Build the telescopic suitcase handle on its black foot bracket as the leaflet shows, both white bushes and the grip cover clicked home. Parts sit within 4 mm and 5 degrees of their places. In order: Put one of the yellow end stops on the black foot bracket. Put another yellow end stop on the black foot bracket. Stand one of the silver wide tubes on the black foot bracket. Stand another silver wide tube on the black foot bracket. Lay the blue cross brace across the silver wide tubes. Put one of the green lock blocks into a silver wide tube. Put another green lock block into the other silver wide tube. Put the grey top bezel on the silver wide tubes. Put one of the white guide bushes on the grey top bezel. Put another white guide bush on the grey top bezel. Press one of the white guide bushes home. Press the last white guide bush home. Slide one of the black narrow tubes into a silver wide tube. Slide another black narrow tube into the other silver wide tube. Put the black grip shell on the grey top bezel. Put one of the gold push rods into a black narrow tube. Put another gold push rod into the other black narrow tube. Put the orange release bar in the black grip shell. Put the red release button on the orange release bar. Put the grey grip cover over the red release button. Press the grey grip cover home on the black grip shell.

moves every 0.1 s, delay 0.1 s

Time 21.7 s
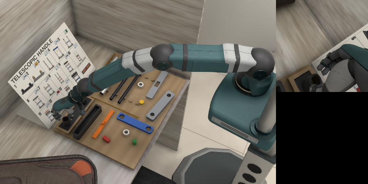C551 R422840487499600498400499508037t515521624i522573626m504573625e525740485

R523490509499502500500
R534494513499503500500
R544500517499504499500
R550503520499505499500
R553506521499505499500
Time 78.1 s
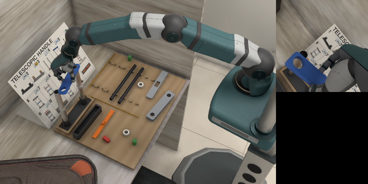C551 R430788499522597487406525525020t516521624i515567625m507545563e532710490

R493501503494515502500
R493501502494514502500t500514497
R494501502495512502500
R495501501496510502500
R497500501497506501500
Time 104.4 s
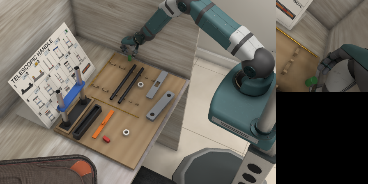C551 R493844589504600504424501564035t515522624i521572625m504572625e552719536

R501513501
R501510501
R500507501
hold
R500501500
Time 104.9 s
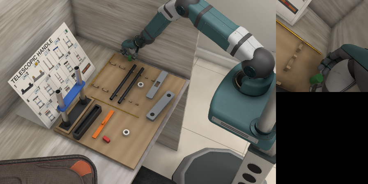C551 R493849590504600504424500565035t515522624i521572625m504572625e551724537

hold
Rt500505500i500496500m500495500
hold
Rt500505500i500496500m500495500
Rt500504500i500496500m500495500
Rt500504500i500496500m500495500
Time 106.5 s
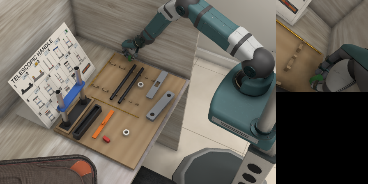C551 R493850590504600504424500565013t515530625i521558626m504559625e551724537

Rt500508498i500497499m500497499
Rt500508498i499495498m500496498
Rt500509498
hold
hold
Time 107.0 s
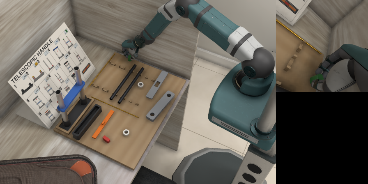C551 R493850590504600504424500565012t516532624i521559625m504559625e551724537

R500497500
R500493499
R497485495500499500500
R493477490500498500500
R486470482500496499500
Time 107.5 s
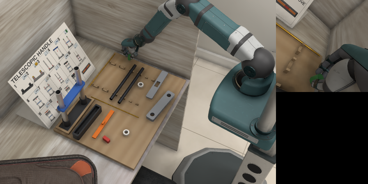C551 R492846588503600504423500564012t516532624i521559625m504559625e551721537

R481466474499494499500
R477463468499493498500
R475462464499492498500
R474462463499491498500t500511497i500494498m501495498
R473462462499492498500t500512496i500493498
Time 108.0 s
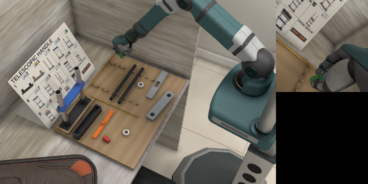C551 R482828574505600503416503554012t516532624i521559625m504559625e549707527

R473461463499492498500t500513496
R474462463499492498500m500494498
R475461462499491499500
R475461462500491499500t500510497i500494498m500495498
R474461462500491499500t500509498i500495499
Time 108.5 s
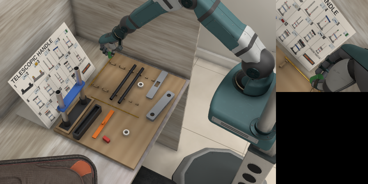C551 R469808555507600503409505541011t516533624i521559625m504559626e549695515

R474461463500492499500t500508498
R474461462500492499500
R474463462500492498500i499496498
R471467460499492499500
R469474460499493499500
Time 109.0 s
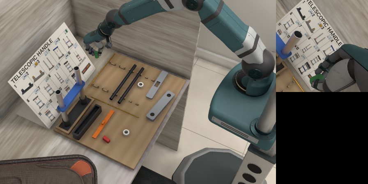C551 R456788537509599505404507527012t515532625i521558625m504559625e550688504

R469481462499494499500
R471488467499495500500
R479494476499497500500
R486496484
R494498492
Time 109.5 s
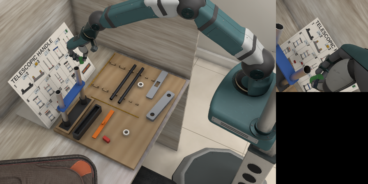C551 R442781521510599504402509518012t515532625i521559625m504559625e545691497

hold
R500500499500500500500
hold
hold
R496502498500499498500
R492505495499498495500
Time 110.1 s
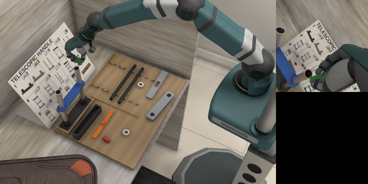C551 R441781520509599503402509518012t515532625i521559625m504559625e544692496

R488507493499498492500
R488508494498498492500
R491507496499498495500
R495506498
R498504499500500502500
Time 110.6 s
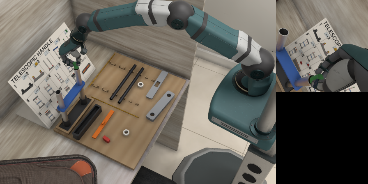C551 R436784517520598502403520514012t515532625i521559625m504559625e538702496

R500503500501500505500
R503504500502500508500
R505505499502500510500
R505505499502501510500
R504504499502500509500
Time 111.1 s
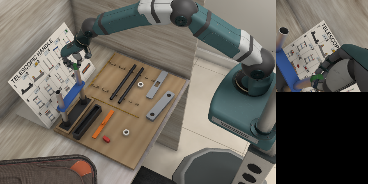C551 R437787517509600504401508514012t515532625i521559625m504559625e540698496

R503503500501500505500
hold
hold
hold
Rt500504499i500498500m500497499
Rt501500500i500499500m500499500
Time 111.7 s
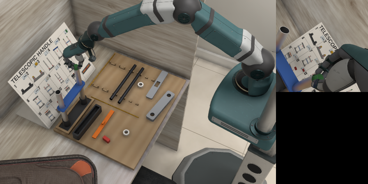C551 R437788517503600506401502515012t515532625i521559625m504559625e542695495

Rt500498500i500502500m500502500
Rt500496500i500504500m500505500
Rt499492500i500510500m500512500
Rm500510500
Rt500496500m500506500
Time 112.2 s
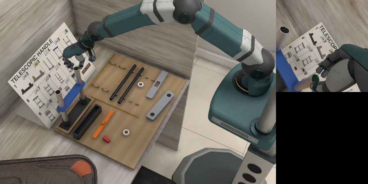C551 R437788517503600506401502515021t516528625i521563625m504564626e542695495

hold
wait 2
R500499500
R500496500
R500490500
R500485500
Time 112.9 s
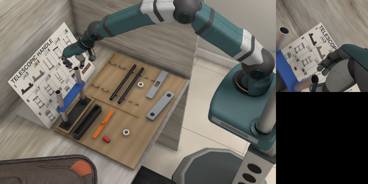C551 R437787517503600506401502515031t515524625i521569625m504570626e542694495

R500484500
R500488500
R500493500
hold
hold
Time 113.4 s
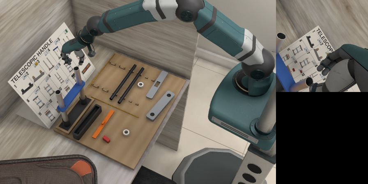C551 R437781517503600506401502515031t515524625i521569625m504570626e544692495

hold
Rt500499500i500502501m501499499
Rt499492501i499511502m501491494
Rt499479501i497524501m501478478
Rt500470499i495530498m501477463
Rt500472497i495525496m502484459
Rt501482497i497514497m501494474
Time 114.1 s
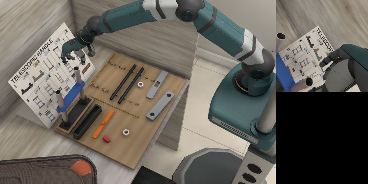C551 R437781517503600506401502515050t514506626i518591627m505549604e544692495

Rm500500487
Rm500500494
hold
R503500500t500517502i500489502
R509500500500501501500
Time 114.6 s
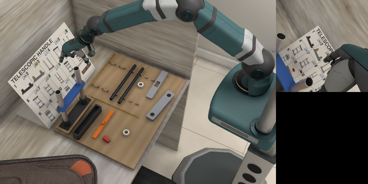C551 R437781517503600506401502515072t515488623i515606624m506544575e544692495

R519501499499503503500t500515501i500487501
R532504498498505505500t500509500i500489500
R542508498498506506500t500503499i500490499
R548515498497506505500t500505500i500496500
R549522498497506502500t499500500
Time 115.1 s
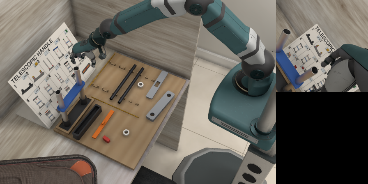C551 R449782516496600504402496520043t515507625i515587626m506544574e552683494

R547529498497505500500t500505500i500496500m500500499
R545532498497505499500t500501500i500497500m501500500
R545534498497505499500t500504500i500496500m500500499
R545534499497505498500t500499500i500501500m500500501
R545535499498505498500t500499500i500501500
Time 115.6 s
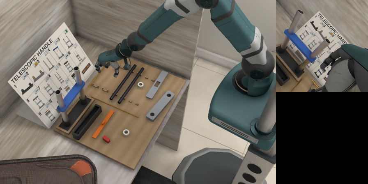C551 R473797514494600499405495530038t515511625i515583625m506544574e558677494

R545535499498505498500t500499500
R545535498498505498500
R545534499498506499500
R544535501498506499500
R544536502498507500500
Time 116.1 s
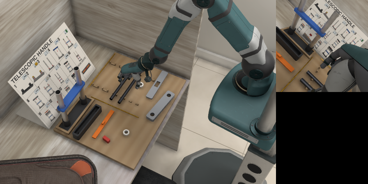C551 R496814513496600495408498539039t515510625i515583625m506544575e556680498

R544536504498508500500
R544536504498508500500
R544536505498508500500
R542534505498509501500
R537530505499508501500
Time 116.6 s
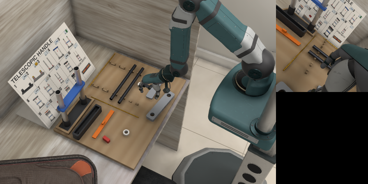C551 R518833514495600492414500551039t515510625i515583625m506544575e547693507

R530524503499506500500
R521516502499505500500
R512509502
hold
hold
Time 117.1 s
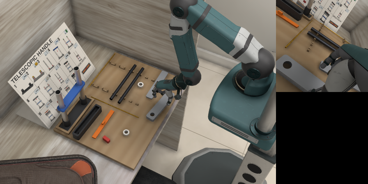C551 R532843515493599491420500560039t515510625i515583625m506544575e543706515

hold
R500500500
R500502500
R499507500
R499511499
R499515498
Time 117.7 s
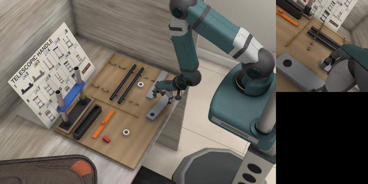C551 R532845515493599491420500560039t515510625i515583625m506544575e542707516

R498515498500500501500
R499514499
R499511499
R500507499499500500500
R500503499
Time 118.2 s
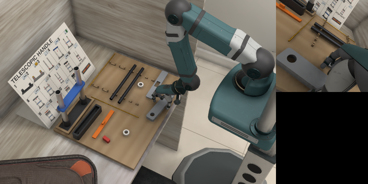C551 R531852515492599490420499559039t515510625i515583625m506544575e539715516

R500501500
R500500501500500500500
Rt500504500i500495500
R500500500
Rt500504500i500495500
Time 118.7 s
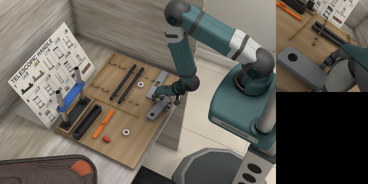C551 R531853514493599490420500560036t515512625i515581626m506544575e539716516

Rt500504500i500495500
Ri500495500
Rt500503500i500495500
Rt500504500i500495500
Rt500505500i500495500
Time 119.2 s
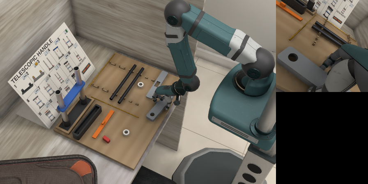C551 R531853514493599490420500560028t515516625i516575626m506544575e538716516

Rt500505500i499500500
Rt500502499i500497499
Rt500506499i500492499m500500498
Rt501511498i502486497m500500497
Rt501513498i502486497m500500497
Rt501515497i502486497m500500497
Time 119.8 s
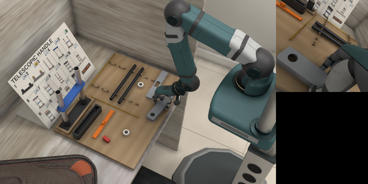C551 R531853514493599490420500560024t515519624i515571625m506544573e538716516

Ri501487497m500500497
Rm500500497
Rm500500497
R500498500
R500495500m500500497
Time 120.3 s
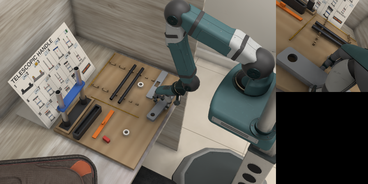C551 R531853514493599490420500560023t515520624i515571625m506544569e538716516

R497489500
R493482499m500500497
R484475498499498500500
R474470497498497499500m500501497
R464467495497497498500
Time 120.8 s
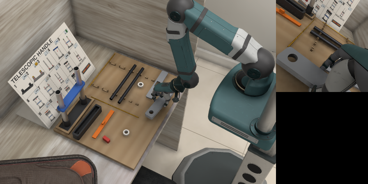C551 R528846514492599489419500559023t515520624i515571625m506544565e541708514

R457466494497496498500
R453465493497496498500
R452465493497497498500
R453465493497497498500
R452465494498497499500
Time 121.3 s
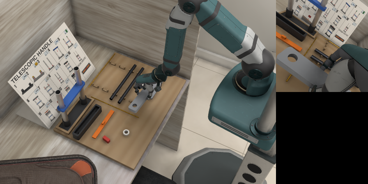C551 R507829511497599484416506554024t515520624i515571625m506545563e549689502

R452465494498497499500
R452465494498497499500
R453465495499498499500
R453465495499498500500
R452465495499498500500
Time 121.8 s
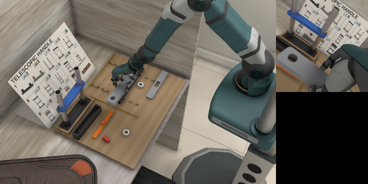C551 R483811509500598481414510549024t515520624i515571625m506545563e553682495

R452465495499497500500
R453465495
R453465496499498499500
R453466496499498499500
R453467496
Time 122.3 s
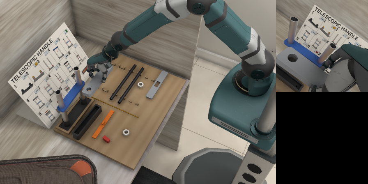C551 R458793506502598480412512546024t515520624i515571625m506545563e551683492

R452471495498500499500
R452479496497502498500
R456491497496504498500
R464501498496505498500
R476506498497504499500
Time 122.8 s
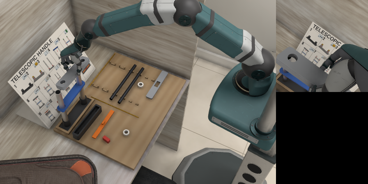C551 R435781505506597476413517547024t515520624i515571625m506545563e540696492

R487506499
R495504500
R499502500500500500500
hold
hold
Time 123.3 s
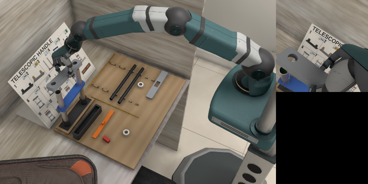C551 R428784504506596473415520549024t515520624i515571625m506545563e535705492

hold
R500502501499501500500
R499504501499502500500
R499505500
R500504498
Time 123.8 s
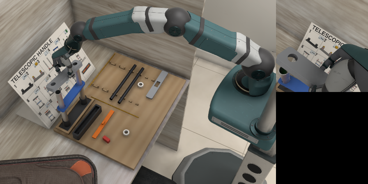C551 R427785504506596472416520550024t515520624i515571625m506545563e535706493

R502504497
R502503498
R501503500
R500502500
R500502500501498500500
